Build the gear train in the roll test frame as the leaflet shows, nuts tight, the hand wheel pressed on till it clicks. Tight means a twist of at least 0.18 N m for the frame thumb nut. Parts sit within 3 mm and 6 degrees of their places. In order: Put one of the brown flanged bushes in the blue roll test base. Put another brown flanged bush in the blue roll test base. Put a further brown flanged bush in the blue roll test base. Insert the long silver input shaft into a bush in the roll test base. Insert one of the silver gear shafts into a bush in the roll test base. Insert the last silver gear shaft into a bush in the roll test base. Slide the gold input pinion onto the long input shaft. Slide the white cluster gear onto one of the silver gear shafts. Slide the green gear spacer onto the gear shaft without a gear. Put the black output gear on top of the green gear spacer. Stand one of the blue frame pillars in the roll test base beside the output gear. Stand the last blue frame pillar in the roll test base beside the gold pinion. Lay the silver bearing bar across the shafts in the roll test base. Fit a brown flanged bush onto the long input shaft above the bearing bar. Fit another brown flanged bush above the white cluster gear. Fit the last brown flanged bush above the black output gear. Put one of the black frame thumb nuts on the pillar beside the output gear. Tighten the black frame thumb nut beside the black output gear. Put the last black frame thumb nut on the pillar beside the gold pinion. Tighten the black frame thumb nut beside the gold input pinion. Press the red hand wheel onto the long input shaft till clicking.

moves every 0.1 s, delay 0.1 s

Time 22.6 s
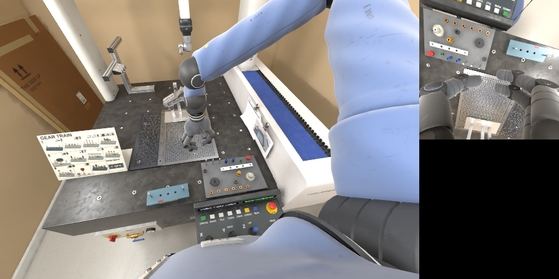C548 R487641363500600500407500464025t500475658i515523660m485522660e578501379

R510530479500498500500i500501500e502523508
R510529479i500501500e501524508
R510529479e502524508
R509529479500499501500e504532507
R509529479e511545508
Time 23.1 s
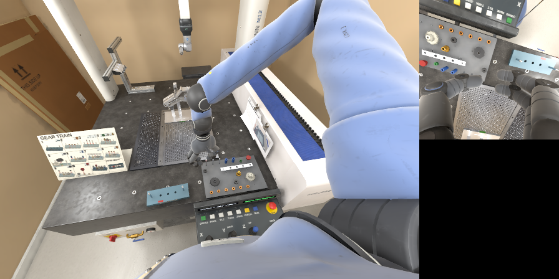C549 R492657353500600500407500462024t500476658i515523660m485523660e576512384

R510530480500499500500e511545508
R510531481500499500500
R508534482
R506536483501499500500e502543504
R505540486
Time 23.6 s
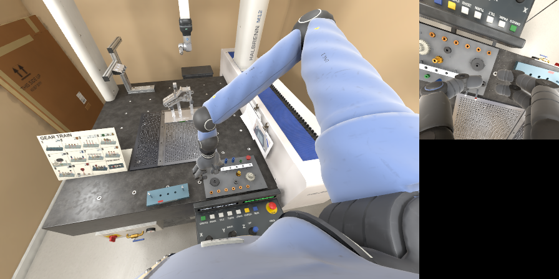C549 R497675343500600499408500461024t500476658i515523660m485523660e577533388

R504542489
R503540493e509545500
R502538495
R500529498
R499520499
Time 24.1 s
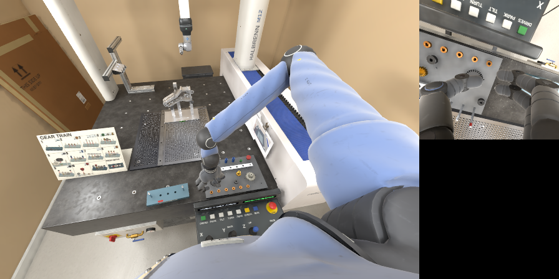C549 R500697339500600500408500460024t500476658i515523660m485523660e577556389

R499509498
R499502498
R499499499
hold
hold
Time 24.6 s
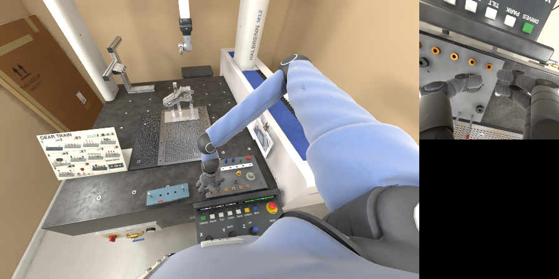C548 R500702339500600500408500460024t500476658i515523660m485523660e577561389

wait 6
R498498498
R498497497
hold
hold
hold
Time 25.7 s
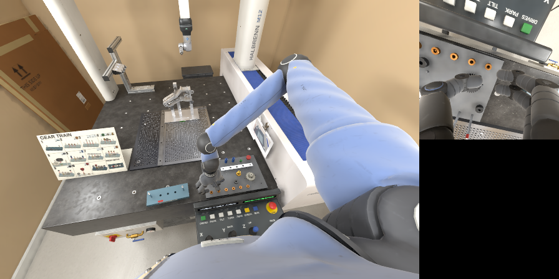C548 R500702338500600500408500460024t500476658i515523660m485523660e577561389

R500509498e512516497
R500518497500499500500e518531494
R502521496e514529494
R501520497e508521496
R499516498
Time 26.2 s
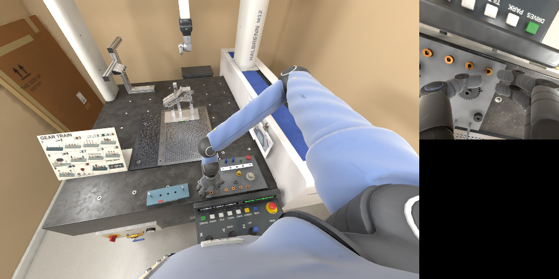C548 R500710338500600500409500459024t500476658i515523660m485523660e580571387

R499513497
R499506499
hold
hold
R500499498t500504500i500496500m500496500
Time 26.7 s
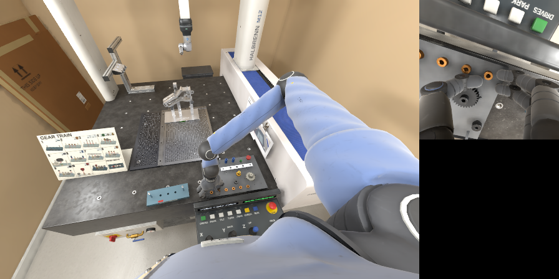C548 R500715338500600500409500459024t500476658i515523660m485523660e580575386

Rt500505500i500495500m500495500
Ri500495500
Rt500503500i500495500m500495500
Rt500502500i500495500m500495500
R499499499t500503500i500495500m500495500
